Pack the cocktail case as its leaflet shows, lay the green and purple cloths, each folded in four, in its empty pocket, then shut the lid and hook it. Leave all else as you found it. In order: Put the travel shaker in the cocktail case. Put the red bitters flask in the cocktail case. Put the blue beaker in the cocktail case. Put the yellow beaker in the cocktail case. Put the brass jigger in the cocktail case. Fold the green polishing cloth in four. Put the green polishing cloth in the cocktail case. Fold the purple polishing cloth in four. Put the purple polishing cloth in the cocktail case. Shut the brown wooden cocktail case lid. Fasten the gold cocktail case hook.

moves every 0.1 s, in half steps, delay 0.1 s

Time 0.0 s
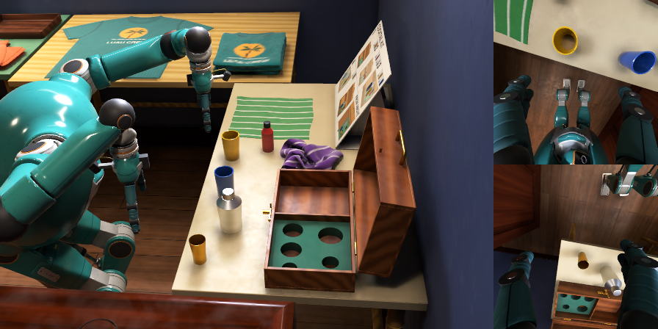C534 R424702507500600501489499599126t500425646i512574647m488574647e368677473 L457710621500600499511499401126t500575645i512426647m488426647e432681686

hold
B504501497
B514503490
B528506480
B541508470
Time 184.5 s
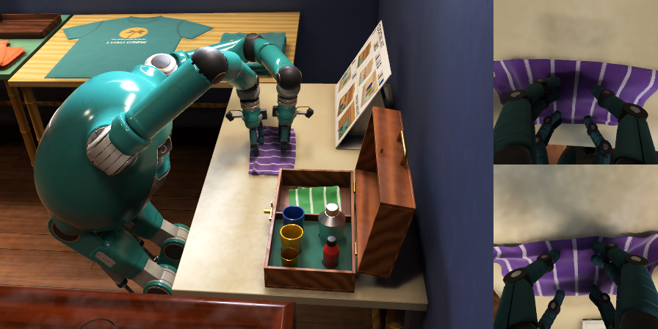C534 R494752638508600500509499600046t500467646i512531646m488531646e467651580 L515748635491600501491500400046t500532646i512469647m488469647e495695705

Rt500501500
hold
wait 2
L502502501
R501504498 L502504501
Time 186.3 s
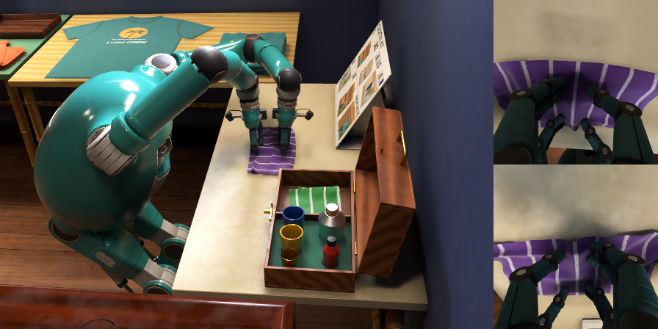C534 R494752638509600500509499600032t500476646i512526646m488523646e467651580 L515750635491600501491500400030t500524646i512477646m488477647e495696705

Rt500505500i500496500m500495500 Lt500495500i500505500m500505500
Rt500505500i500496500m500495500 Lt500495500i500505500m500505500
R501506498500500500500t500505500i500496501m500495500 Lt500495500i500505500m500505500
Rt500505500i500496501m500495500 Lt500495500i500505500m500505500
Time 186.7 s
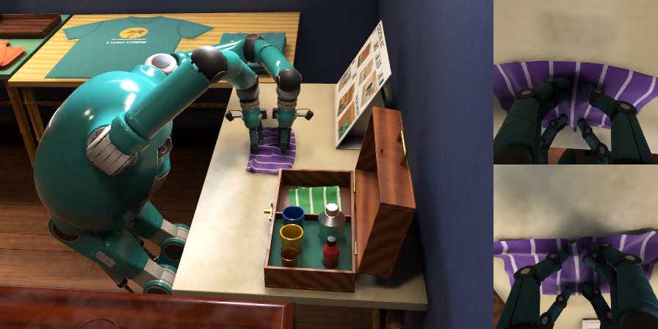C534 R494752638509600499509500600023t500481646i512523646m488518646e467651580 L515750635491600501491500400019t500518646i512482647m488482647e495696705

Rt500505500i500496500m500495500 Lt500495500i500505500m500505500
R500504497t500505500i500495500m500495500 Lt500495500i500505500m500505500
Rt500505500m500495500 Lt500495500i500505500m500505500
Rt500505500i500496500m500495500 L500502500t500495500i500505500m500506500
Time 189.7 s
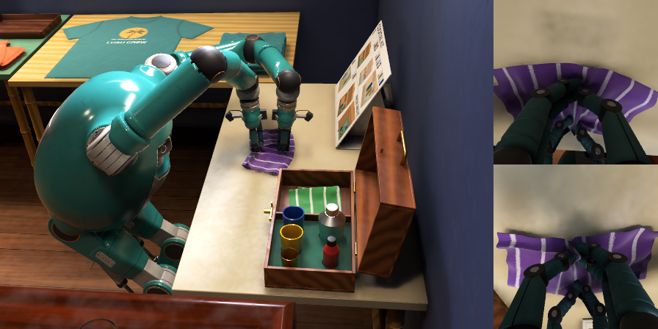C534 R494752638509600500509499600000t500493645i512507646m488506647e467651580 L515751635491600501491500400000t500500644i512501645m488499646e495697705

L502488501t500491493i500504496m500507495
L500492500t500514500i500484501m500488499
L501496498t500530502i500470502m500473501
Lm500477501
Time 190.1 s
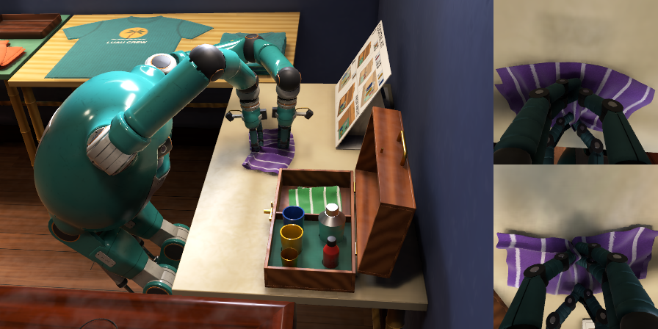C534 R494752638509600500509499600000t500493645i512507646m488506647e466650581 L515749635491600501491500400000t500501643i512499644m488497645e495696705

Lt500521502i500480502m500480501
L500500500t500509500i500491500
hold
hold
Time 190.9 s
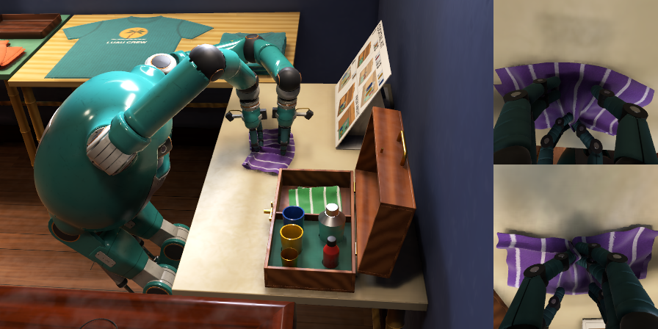C534 R494752638509600500509499600000t500493645i512507646m488506647e466650581 L515749634491600501491500400046t500532646i512469647m488469647e495696705

hold
hold
L500504500
L500506500
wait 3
Li500501501
Lt500495500i500505500m500505500
L500506500
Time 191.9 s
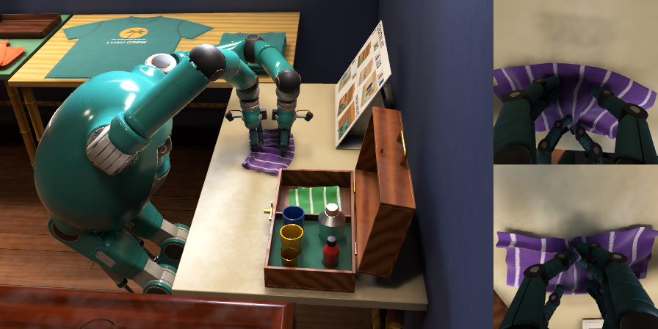C534 R494752638509600500509499600000t500493645i512507646m488506647e466650581 L515751634491600501491500400046t500532645i512469646m488469647e496697704

L500506500499500502500t500495500m500505500
Lt500495500i500504500m500505500
Lt500495500i500504500m500505500
Lt500495500m500505500
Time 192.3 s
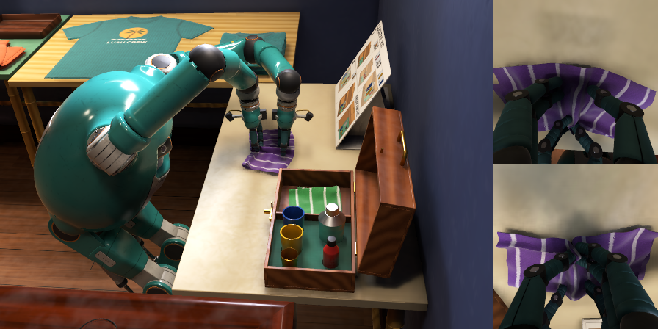C534 R494752638509600500509499600000t500493645i512507646m488506647e466650581 L515751634491600501491500400036t500526645i512472646m488475647e496697704

Lt500495500i500504501m500505500
Lt500495500m500505500
L500508500t500495500i500504500m500505500
L500508500t500495500i500505500m500505500
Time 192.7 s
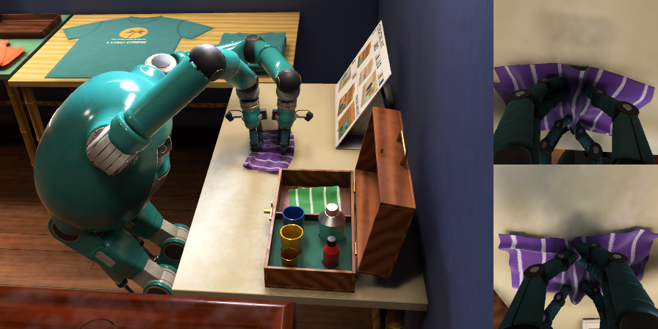C534 R494752638509600500509499600000t500493645i512507646m488506647e466650581 L515751634491600501491500400025t500520645i512475646m488482647e496697704

L500506500t500495500m500505500
Lt500495500i500504500m500505500
Lt500495500i500504501m500505500
Lt500495500i500504501m500505500
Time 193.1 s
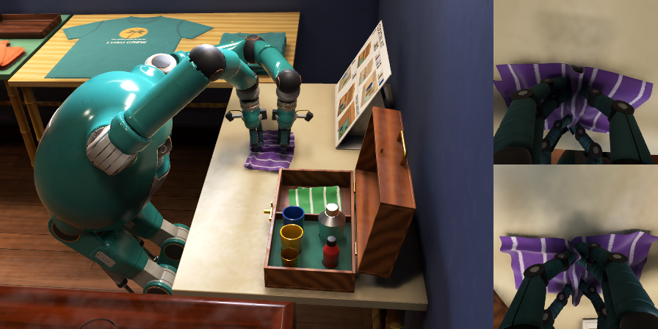C534 R494752638509600500509499600000t500493645i512507646m488506647e466650581 L515751634491600501491500400015t500515645i512479646m488487647e496697704

Lt500495500i500504501m500505500
Lt500495500i500505500m500506500
Lt500495500i500505500m500506500
Lt500495500i500505500m500506499
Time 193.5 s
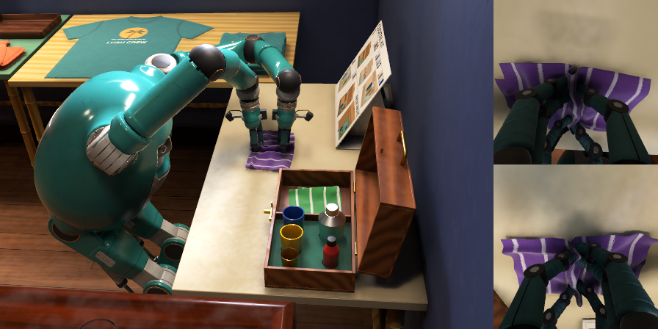C534 R494752638509600500509499600000t500493645i512507646m488506647e466650581 L515751634491600501491500400004t500509646i512484646m488492647e496697704

Lt500499500i500504500m500507499
Li500505500m500503498
Lt500500499i500505500m500503498
L500506500i500505500
Li500505500
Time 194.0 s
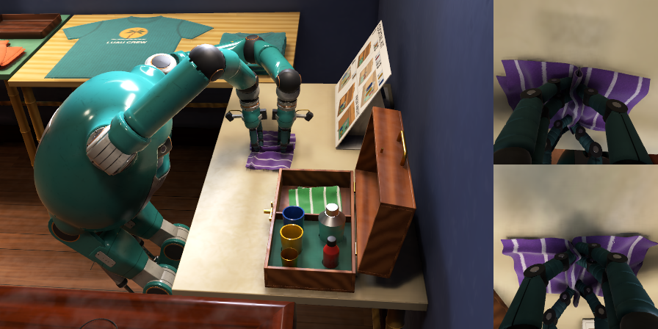C534 R494752638509600500509499600000t500493645i512507646m488506647e466650581 L515750634491600501491500400002t500509646i512488647m488493648e496697704

Li500505500m500502499
Li500505500
Lt500494498i500504499m500505498
Lt500485493i500510495m500513495
Lt500476487i500517491m500519490
Lt500475485i500519490m500521489
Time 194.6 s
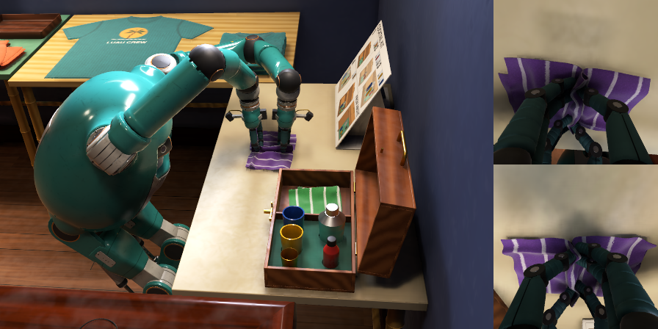C534 R494752638509600500509499600000t500493645i512507646m488506647e466650581 L515750634491600501491500400000t500509646i512493647m488493647e496697704

hold
Li500518491
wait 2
R500492497 L500492500
R499474494499498502500 L500478500
R500448490500496500500 L500452500499496502500
R498426486498494499500 L498432499500494503500
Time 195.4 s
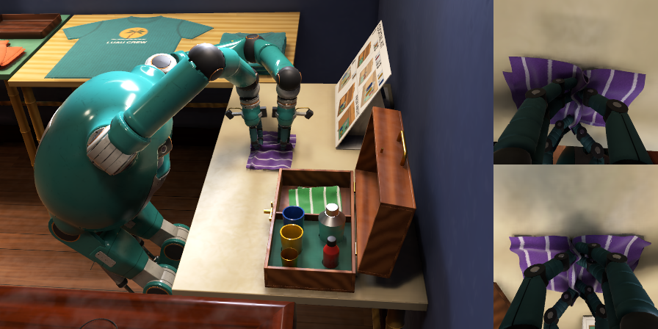C534 R494748637508600499509500600000t500494644i512507646m488506647e465649580 L514747634490600501491500400000t500508645i512494646m488494647e496696704

R494412477498488499500 L496418492500488503500
R493406468498480499500 L495412487500482503500
R493406458500472500500e487470428 L491408482500474503500e498440482
R492408453500468500500e502490409 L489408478500466503500e495430479
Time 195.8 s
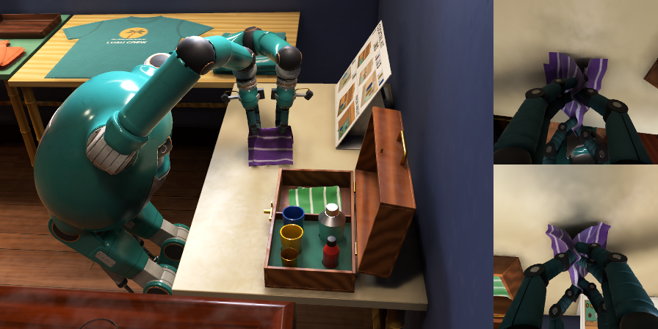C534 R493729632510600500497500600000t500494644i512507646m488506647e461640571 L513729632489599499502500400000t500508645i512494646m488494647e496689702

R492420445498464499500e513508404 L488418472500464503500e496442478
R492436441497464500500e515520408 L486434468500464503500
R492454438498464503500e516530414 L484454464498464503500
R494468435498464503500e518540418 L481470460497462505500
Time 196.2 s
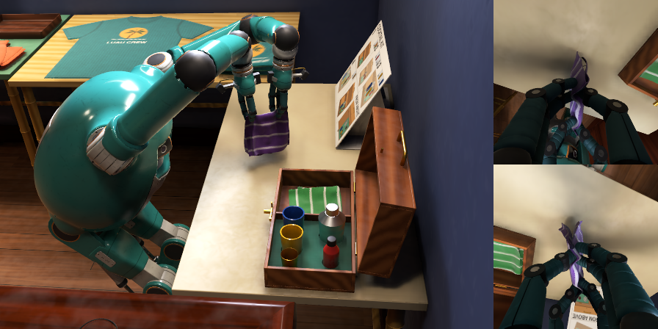C534 R491713620509600502471500596000t500494644i512507646m488506647e462640551 L510713626487599497529500404000t500508645i512494646m488494647e495676697

R492478434497464505500e517544424 L481476457498462506500
R492480434497464505500e512544430 L482478456498464506500
R492478434497464505500e500532437 L480478455498464503500
R492480434497464505500 L478480455496464502500
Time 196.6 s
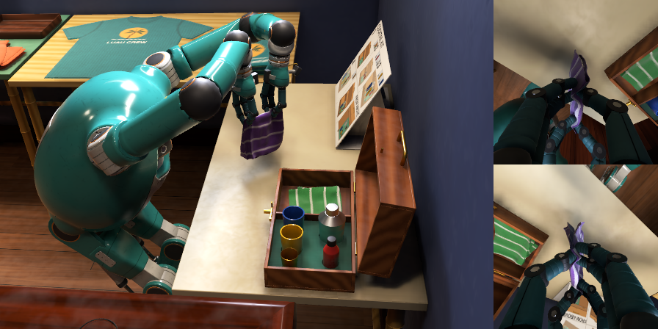C534 R489708606505600503446500584000t500494644i512507646m488506647e465649533 L506708617485598491554501416000t500508645i512494646m488494647e495673692

R492486434495464504500 L475486456495464504500
R494494435495464504500 L476494457495464504500
R496504436495462504500 L476504454498462503500
R496514436495462504500 L475512451496462502500
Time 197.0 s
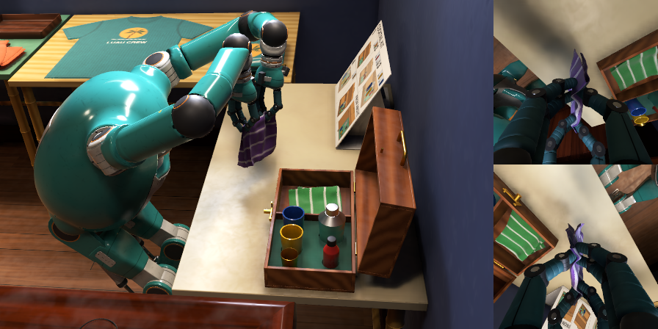C534 R487705592502600502425500567000t500494644i512507646m488506647e461653521 L501705607486598485574500433000t500508645i512495646m488494647e495670687

R496518436495464504500 L474518450495464504500
R497520437493464503500 L474520450495464504500
R496520439493464503500e474512460 L474520450496462502500
R496522439493464503500e470510459 L474520450494462501500
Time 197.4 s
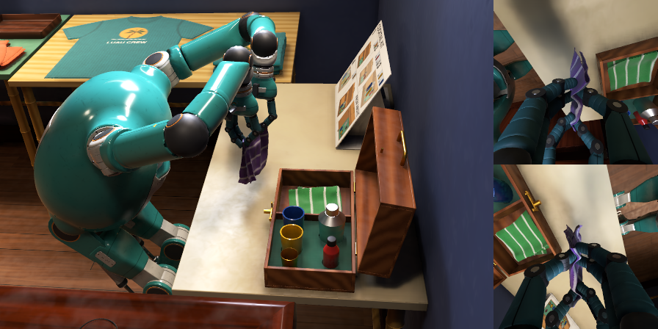C534 R486709578500600498410501544000t500494644i512507646m488506647e458659511 L495709596489597479590500456000t500508645i512495646m488494647e496669682

R498520440496464502500e471514461 L475520448494464501500
R503524443496466502500 L479522449494466501500e504502463
R518528447496474499500 L498528450497474500500
R533534452497482500500 L519536455497482500500
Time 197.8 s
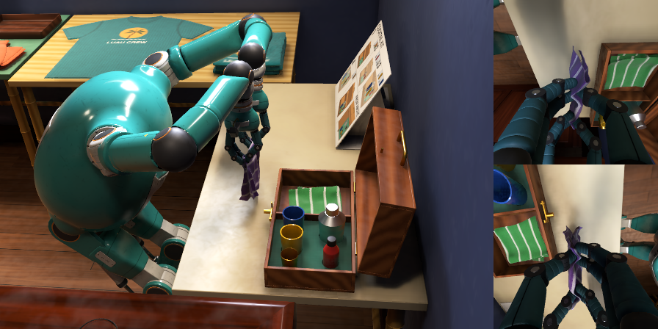C534 R486714565499600496402500520000t500494644i512507646m488506647e452662503 L490714585495596473598500480000t500508645i512495646m488494647e496668676

R550538459497490500500 L545540460497490500500
R563544466 L560544466
R570542473 L569542475
R573538480500500500500 L573538483
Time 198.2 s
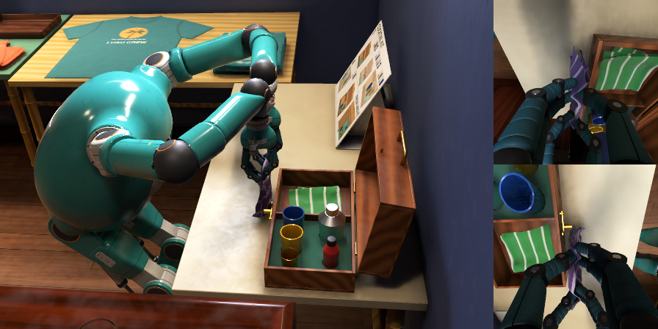C534 R497723557499600494401500513000t500494644i512507646m488506647e452668500 L500723577496596472599501486000t500508645i512495646m488494647e498673668

R575534487e530514521 L575534487
R576532489 L577534490501500498500
R576528492 L576530492
R576528492 L576530492
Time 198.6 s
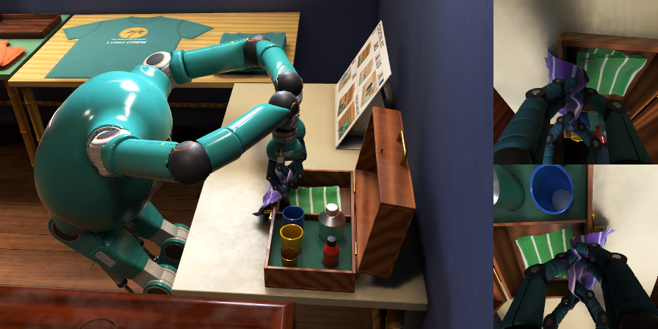C534 R511729554499600494401500513000t500494644i512507646m488506647e459672504 L514729574496596473599501486000t500508645i512495646m488494647e499680662

R576528492 L576528492
R575530491 L573528493
R566532492 L566530492
R556534493 L556534493
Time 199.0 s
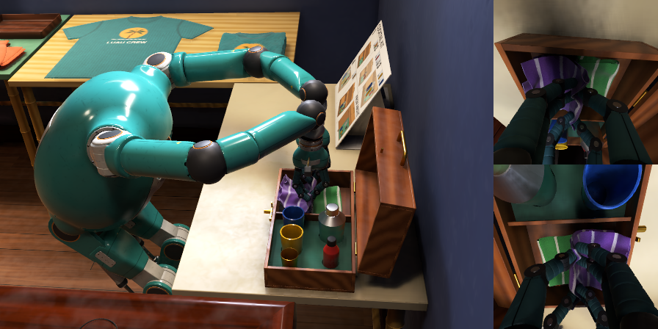C534 R528735552499600494401500513000t500494644i512507646m488506647e467677511 L530735572495596473599501486000t500508645i512494646m488494647e499685654

R546536493 L548538494
R538536495 L539536496
R529528496 L529528496
R518518498 L518518498
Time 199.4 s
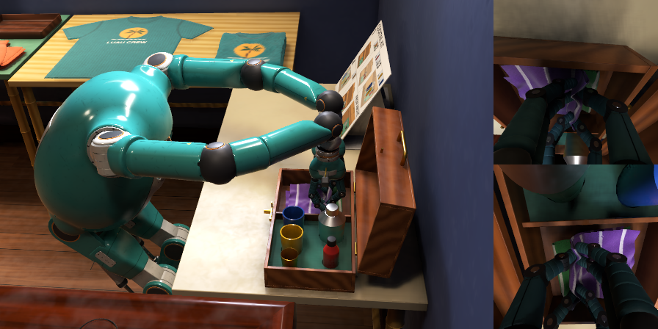C534 R539744550499600494401500513000t500494644i512507646m488506647e472682518 L542744570496596473599501486000t500508645i512494646m488494647e496691644

R508510499 L508508499
hold
hold
hold
hold
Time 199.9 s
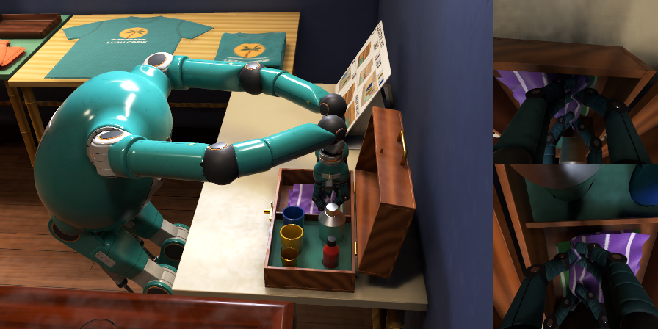C534 R541746550500600494401501513000t500494644i512507646m488506647e474684519 L543746570496596473599500486000t500508645i512494646m488494647e495692641

R500500500502500501500
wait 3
Rt500522487i500483491
Rt500515491i500488494m500485492 L502502501t500483490i500511494m500513493
Rt500500497i500501498m500500497 Lt500498497i500498499m500499498
Rt500488500i500510500m500511499 Lt500510500i500488501m500488500
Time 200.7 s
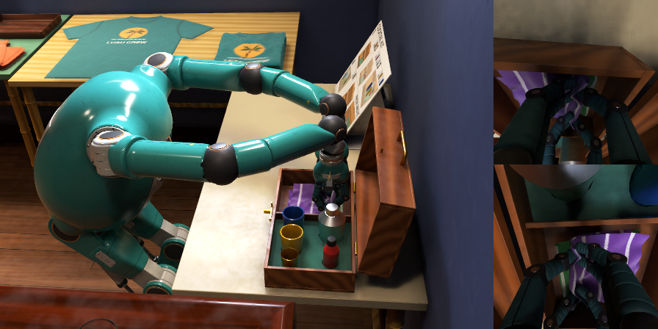C534 R541746550499600495401500513000t500494644i512507646m488506647e474684519 L543746570496596473599500486000t500508645i512494646m488494647e495692641

Rt500486502i500512501m500513500 Lt500513501i500487501m500486500
Rt500487503i500511502m500513501 Lt500513502i500488501m500488501
Rt500495501i500505501m500506501 Lt500506501i500494501m500495501
Lt500501500i500498500m500499500
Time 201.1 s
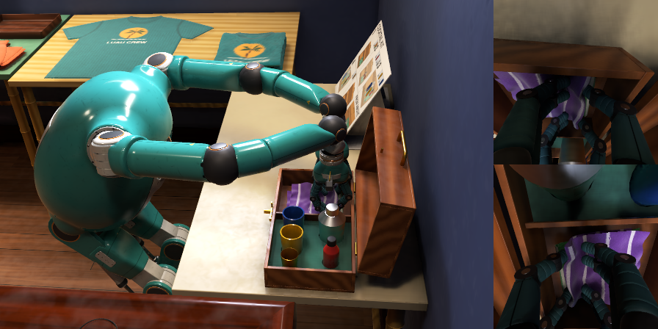C534 R541746550499600495401500513020t500481645i512517646m488518646e474684519 L544746570496596473599500486020t500519645i512483646m488482646e495693641

R500498500 L498498499
R500488500m500499500 L498488499
R498472499 L499474502
R496450499 L498452503500498500500
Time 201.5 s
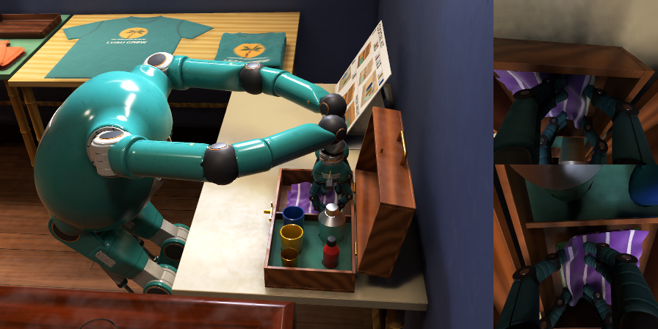C534 R541745550499600495401500513023t500480645i512519647m488520647e474684519 L543745570496596473599500486022t500521645i512481646m488481646e495692641

R494432498 L496432502
R495418497501500498500 L494424505
R499412494501500496500t500498500i500502500m500502500 L492424509
R505408489501500488500 L489438519503500500500
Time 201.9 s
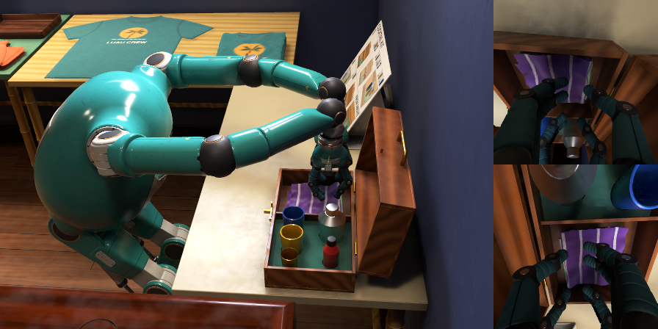C534 R540734549500600495401500513022t500480645i512519647m488519647e472678519 L543734570497596473599500487022t500520645i512481646m488481646e494685641

R510404485500498478500 L487454530506500499500
R514402480499498473500 L485468536
R516400480497500469500 L483476539504500501500
R518402478498500467500 L481478541504500501500
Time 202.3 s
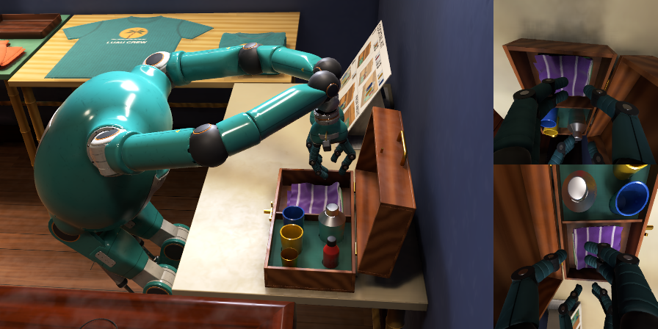C534 R542711546514599495402515512026t500478645i512521647m488521647e468669517 L540721576497597475599499487022t500520645i512481646m488481646e496679648

R518402478498500467500 L481478541507500500500
R517400475498500467500 L481478541
R519402477498500467500 L481478541504500501500
R520406478500500468500 L480478542506502499500
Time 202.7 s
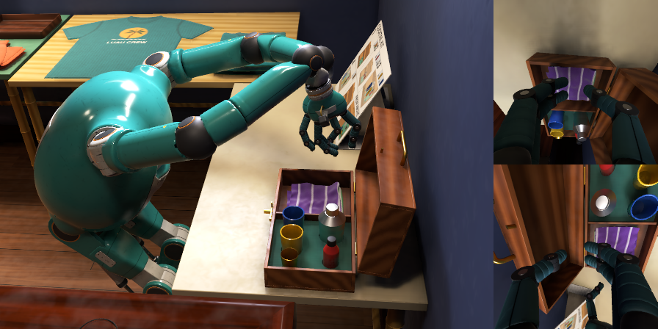C534 R546692542534594494407535512026t500478645i512521647m488521647e462662514 L537717584498598479599499487022t500520645i512481646m488481646e497675659

R521416480499498470500 L479478541507504497500
R524438483499500477500 L478482543509508494500t500496499i500502500m500502500
R531464487499500487500 L474484545510516490500t500499500i500501500m500501500
R536488494500500493500 L471486548511520484500t500497499i500502499m500502499
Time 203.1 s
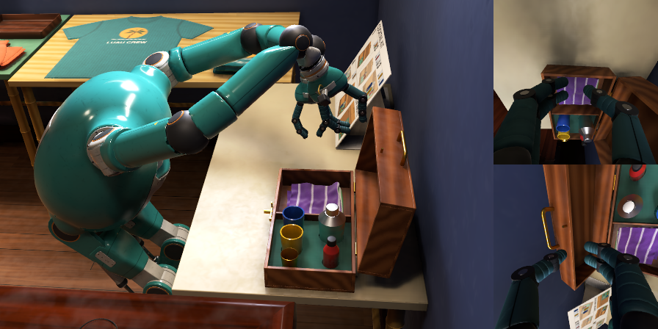C534 R552671537556583493418556511026t500478645i512521647m488521647e459658513 L532712594500599483599497484021t500520645i512481646m488481646e497671668

R539504496 L469488549511524481500t500501500i500500501m500499500
R538510495 L467490548512526479500m500499500
R539512496 L467488548512526479500t500501501i500500501m500499501e484478555
R539512496 L467488548512526479500e480476557
